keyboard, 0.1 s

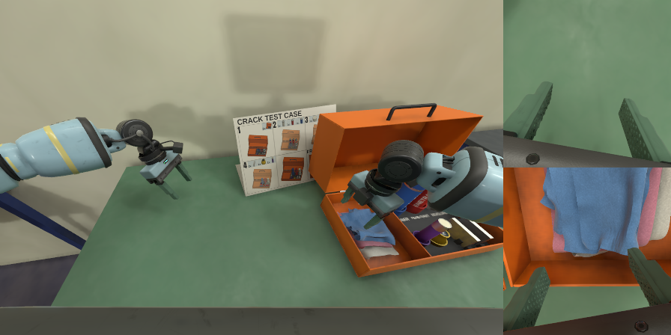R 316 447 271, -1 100 2, 36 2 -93, 81. L -234 434 358, 35 93 -10, -26 -1 -97, 70. Base. Head 0 44. Camera 550, 0 70 72, 100 0 0

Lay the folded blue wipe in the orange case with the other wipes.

R> f3 q4 x10
